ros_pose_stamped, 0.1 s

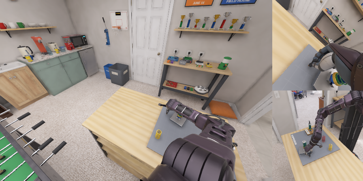R 311 -608 60, 0 0 -100, 35 -94 0, 4, tips 13 30 104, 20 47 105, 5 47 105, -8 34 49, -18 33 45. Base. Head -42 38. Camera 114 -62 689, 58 -52 -62, -67 -74 0
pose: {position: {x: 0.3113, y: -0.6075, z: 0.0601}, orientation: {x: 0.984, y: 0.177, z: 0.001, w: 0.000}}
gripper: {position: 0.0038}
thumb: {thumb_x: 0.0127, thumb_y: 0.0305, thumb_z: 0.1037}
index: {index_x: 0.0198, index_y: 0.0471, index_z: 0.1051}
middle: {middle_x: 0.0046, middle_y: 0.0467, middle_z: 0.1050}
ring: {ring_x: -0.0082, ring_y: 0.0337, ring_z: 0.0490}
little: {little_x: -0.0179, little_y: 0.0330, little_z: 0.0446}
base: {forward: 0.0000, left: 0.0000, turn_left: 0.000}
head: {pan: -0.732, tilt: 0.667}

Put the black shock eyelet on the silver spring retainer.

pose: {position: {x: 0.3111, y: -0.6072, z: 0.0906}, orientation: {x: 0.984, y: 0.177, z: 0.001, w: 0.000}}
gripper: {position: 0.0000}
thumb: {thumb_x: 0.0136, thumb_y: 0.0400, thumb_z: 0.1003}
index: {index_x: 0.0188, index_y: 0.0419, index_z: 0.1032}
middle: {middle_x: 0.0049, middle_y: 0.0424, middle_z: 0.1028}
ring: {ring_x: -0.0083, ring_y: 0.0345, ring_z: 0.0477}
little: {little_x: -0.0178, little_y: 0.0338, little_z: 0.0440}
